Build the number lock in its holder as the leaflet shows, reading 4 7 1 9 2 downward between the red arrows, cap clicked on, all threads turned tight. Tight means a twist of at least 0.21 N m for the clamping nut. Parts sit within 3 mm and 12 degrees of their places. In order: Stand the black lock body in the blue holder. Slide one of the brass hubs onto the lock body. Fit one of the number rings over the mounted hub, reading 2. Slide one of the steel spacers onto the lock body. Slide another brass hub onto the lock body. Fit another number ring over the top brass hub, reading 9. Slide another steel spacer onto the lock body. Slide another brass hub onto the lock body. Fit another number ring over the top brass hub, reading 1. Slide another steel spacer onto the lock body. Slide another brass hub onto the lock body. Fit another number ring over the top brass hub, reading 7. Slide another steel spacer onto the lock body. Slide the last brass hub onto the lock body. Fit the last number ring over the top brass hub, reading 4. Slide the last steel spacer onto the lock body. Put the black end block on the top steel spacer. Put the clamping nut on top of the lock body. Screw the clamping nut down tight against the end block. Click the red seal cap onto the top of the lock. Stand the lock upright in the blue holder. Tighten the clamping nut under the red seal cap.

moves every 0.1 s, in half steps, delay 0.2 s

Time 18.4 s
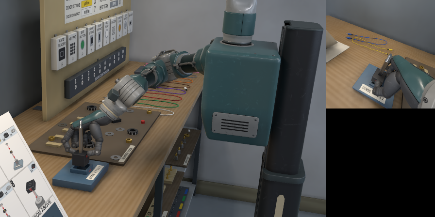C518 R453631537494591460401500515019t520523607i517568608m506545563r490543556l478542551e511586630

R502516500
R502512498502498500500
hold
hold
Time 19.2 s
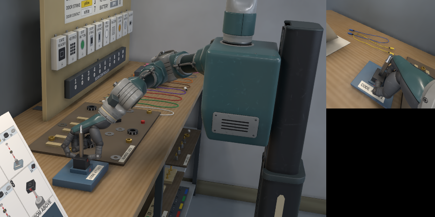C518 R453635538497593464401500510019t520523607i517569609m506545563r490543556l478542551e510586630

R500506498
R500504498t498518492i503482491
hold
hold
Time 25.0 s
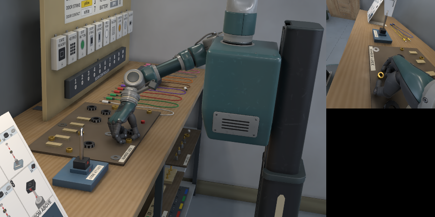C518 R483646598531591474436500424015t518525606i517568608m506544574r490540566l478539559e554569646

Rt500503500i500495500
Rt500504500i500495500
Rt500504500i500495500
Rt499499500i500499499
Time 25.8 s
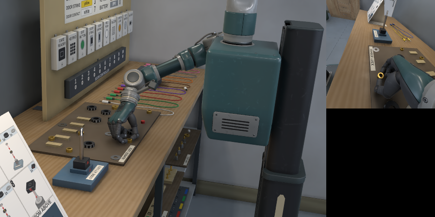C518 R483646598531591474436500424008t517529606i518561608m506543574r490540566l478539559e554569646

R500468496t500500499i501497498m500500497r500500497l501501498
R493446484500504500500m500500497l500501498
R487428468500508500500i500497499m500500497r500501498
R478420445498512500500l500501499
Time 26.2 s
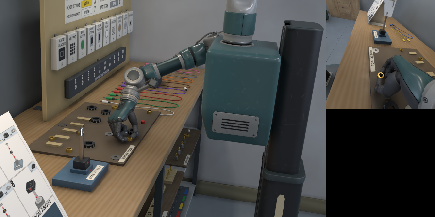C518 R483644598531591474436500424007t518530606i518561608m506544570r490540562l479539556e555568646

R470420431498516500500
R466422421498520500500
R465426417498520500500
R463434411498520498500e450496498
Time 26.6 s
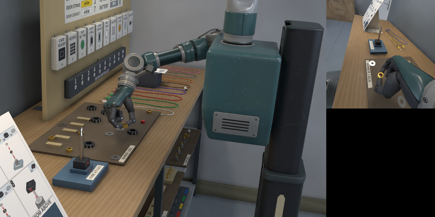C518 R477626587528591471428500431007t518530606i518561608m506544567r490541560l479541554e554566646

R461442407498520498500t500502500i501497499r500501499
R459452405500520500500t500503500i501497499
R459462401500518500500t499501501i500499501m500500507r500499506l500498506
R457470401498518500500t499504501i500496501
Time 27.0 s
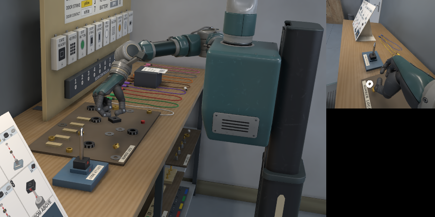C518 R468614569524591467418500442005t518531605i519558607m506544567r490541560l479541554e541566646

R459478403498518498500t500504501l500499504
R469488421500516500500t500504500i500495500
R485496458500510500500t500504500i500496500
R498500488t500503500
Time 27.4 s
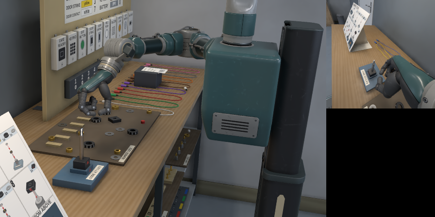C518 R460608551520591465412500452000t517535607i519555608m506543574r490540566l479539560e526566642

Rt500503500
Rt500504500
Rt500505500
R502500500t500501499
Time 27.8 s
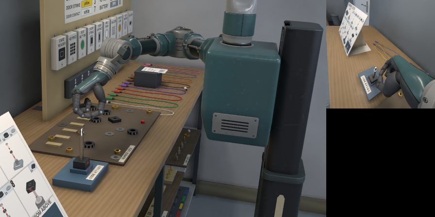C518 R458608546518591464410500456000t517538607i519552608m506543574r490540566l479539560e521567640

R510500512t500495500i500505500
R519498529t499488500i498514499
R532498549500502502500t500484500i498519499
R540504563t500487499
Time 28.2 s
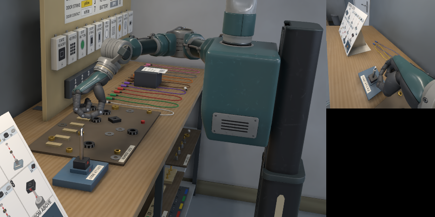C518 R458608547518591464410500456000t517539607i519553609m506543574r490540566l479539560e523567641

R544524571500502500500t500492500
R542544569500502500500t500497500
R538562561
R532570551500502500500
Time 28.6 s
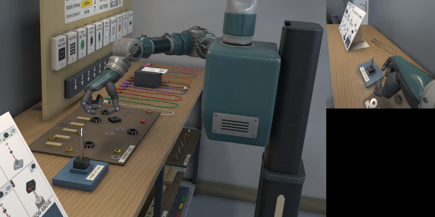C518 R466610560517591463410500457020t517523606i517571608m506544574r490540566l479539559e539566645

R527576543
R523580539502504500500
R521578533
R519570529
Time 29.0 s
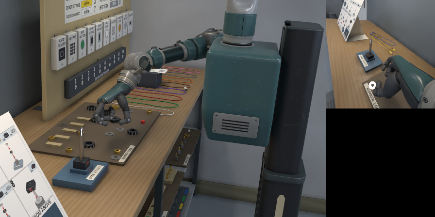C518 R473626572517591463409500458021t517522607i517572608m506544574r490540566l479539559e554567646

R515554522
R510536514500502500500
R506516504
hold
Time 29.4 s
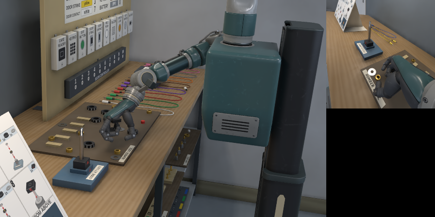C518 R477638578517591463409500458021t517522607i517572608m506544574r490540566l479539559e557568646

hold
R496506490502496500500
R493514482502490500500
R491522480502488500500
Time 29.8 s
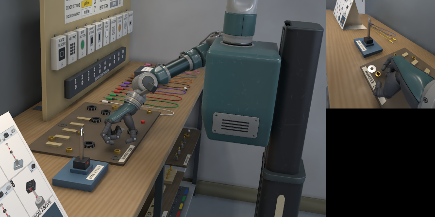C518 R477641579517591463409500459021t517522607i517572608m506544574r490540566l479539559e556568646

R493524482500492500500e474510499
R496522490500496500500
R500514494
hold
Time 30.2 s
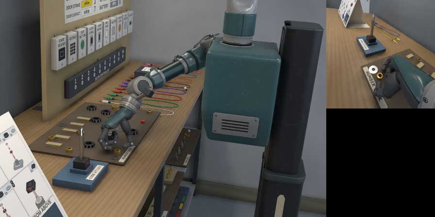C518 R476645576520591464412501453021t517522607i517572608m506544574r490540566l479539559e551571646

R502502496
hold
hold
Rt500505500i500495500
hold
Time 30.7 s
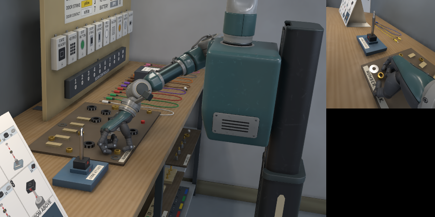C518 R476646575520591465412500452021t517522606i517572608m506544574r490540566l479539559e550571646

Ri501495500
Ri501495500
Ri501495500
Rt500502500i500495500
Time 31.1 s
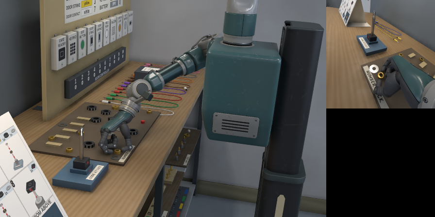C518 R476647575520591465412501452013t518526606i518566608m506544574r490540566l479539559e550571646

Rt500503500i500495500
Rt500504500i500495500
Ri500499500
Rt499501500i500498499
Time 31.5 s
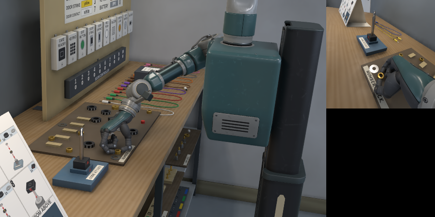C518 R476647575520591464412500452009t518528606i518561608m506543574r490540566l479539559e550571646

Rt500503498i501496497m500500497r500500498l500500498
Rt500505498i501494496r500500497l501500497
R502494498t500503498i501495497m500500497
R502482498t499501499i500496498m500500497r500500497l501501497
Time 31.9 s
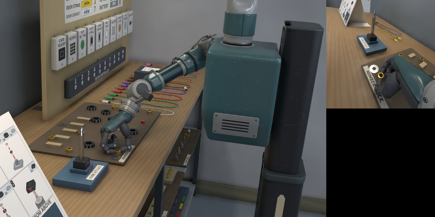C518 R476647575520591464412500452007t518530606i518561608m506544572r491540564l479539558e550571646

R498462494t499500500i500497499m500500497r500500497
R496442486m500500497l500500498
R489424474500502500500r499501498l500501498
R481416459500504500500t500500499
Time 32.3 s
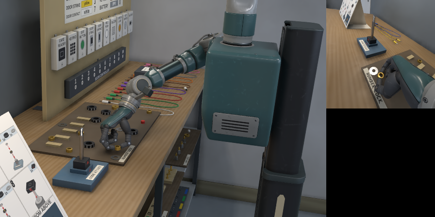C518 R475640574519591464412500453007t518530606i518561608m506544568r491540561l479540555e551570646

R474414447500504500500t500501499
R472414443500504500500r500501500
R470418437498504500500e444492494
R466428431498504500500e426488488
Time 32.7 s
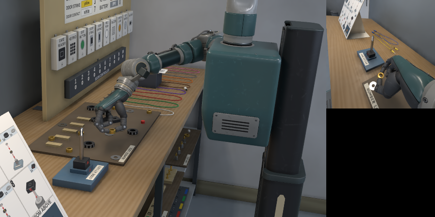C518 R470625567518592464411500455007t518530606i518561608m506544567r490541559l479541553e548568646

R462442425500504500500
R460456421500504498500
R460472421500504500500
R462488425500504500500
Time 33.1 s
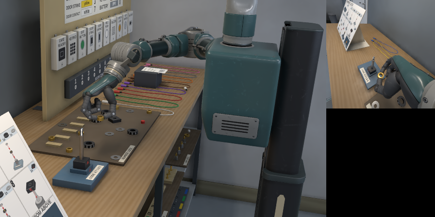C518 R461610551517591463409500459007t518530606i518561608m506544567r490541559l479541553e528567642

R470500435500504500500
R478506451
R487506470
hold
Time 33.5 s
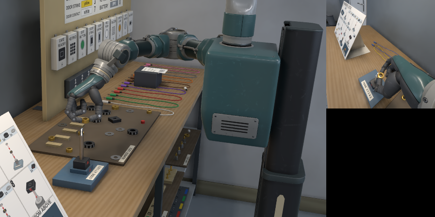C518 R454609539516591463408501461007t518530606i518561608m506544567r490541559l479541553e515567637

hold
R502500498500502502500
hold
R502500498500500500500
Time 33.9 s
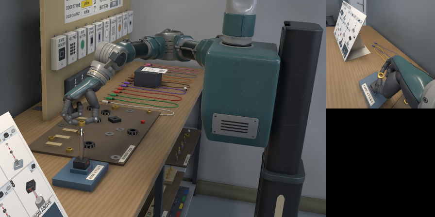C518 R453609537516591463408500462007t518530606i518561608m506544567r490541559l479541553e511568635

R502508498
R502520498
R502530498
R502532498
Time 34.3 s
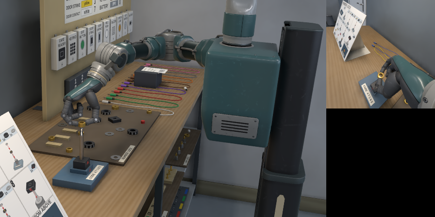C518 R453611537515591463408500462007t518530606i518561608m506544567r490541559l479541553e511569635

R502528498
R502520496
R500512496
R500506498
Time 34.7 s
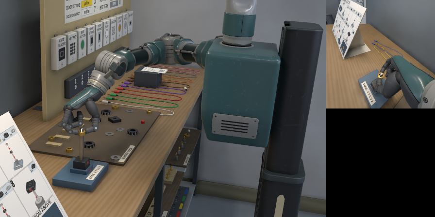C518 R453617537516591463408500462007t518530606i518561608m506544567r490541559l479541553e512572635

hold
hold
hold
R502514498
